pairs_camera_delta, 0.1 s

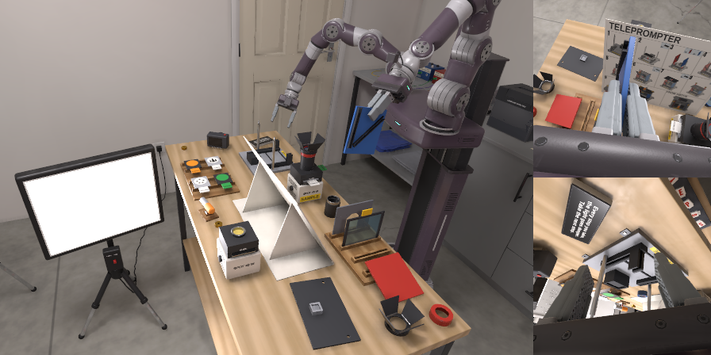R 68 -264 1748, -36 93 4, 93 36 -7, 73. L 292 -178 1028, -63 77 -3, -49 -37 79, 9. Base. Camera 810, 4 -85 -53

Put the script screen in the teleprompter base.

R: position x=-8 y=+1 z=+3 rotation rx=+8.8 ry=-19.1 rz=-0.8 | L: position x=-24 y=-31 z=+47 rotation rx=+1.8 ry=+4.7 rz=+3.9 grip=-9 | base forward=+0 left=+0 turn_left=+0.0
